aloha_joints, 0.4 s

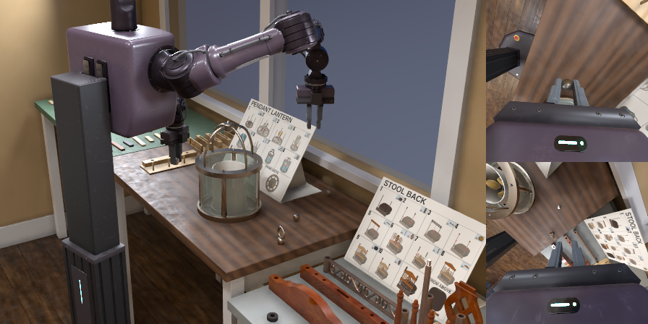R joints 128 52 -132 96 -77 21 86, 500 -333 368, 0 0 -100, 68 -73 0, 18. L joints 82 46 -114 108 -63 -15 69, 395 198 136, 0 1 -100, 99 16 0, 22. Torso joints 929. Base. Camera -988 -1392 990, 68 62 -38, 67 -74 0
[1.432, 0.810, -1.993, 1.885, -1.100, -0.258, 1.200, 0.20, 2.242, 0.901, -2.313, 1.683, -1.337, 0.368, 1.501, 0.16, 0.929, 0.000, 0.000, 0.000]

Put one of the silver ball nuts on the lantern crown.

[1.523, 0.632, -1.887, 1.973, -1.270, -0.171, 1.708, 0.00, 2.239, 0.903, -2.314, 1.685, -1.334, 0.365, 1.502, 0.16, 0.930, 0.000, 0.000, 0.001]
